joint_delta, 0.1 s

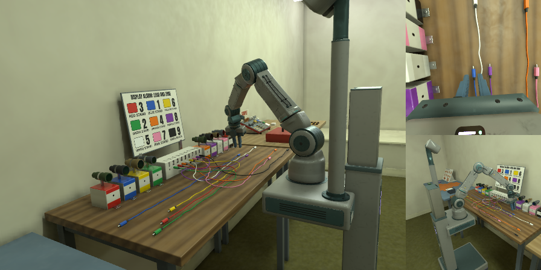R joints 6 35 -29 100 5 41 55, 525 -293 67, 1 -26 -97, -100 -5 0, 20. Torso joints 485. Base. Camera -228 1177 440, 55 -81 -18, -83 -55 -5

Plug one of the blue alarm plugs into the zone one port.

R503504501501502495498500 B500500500
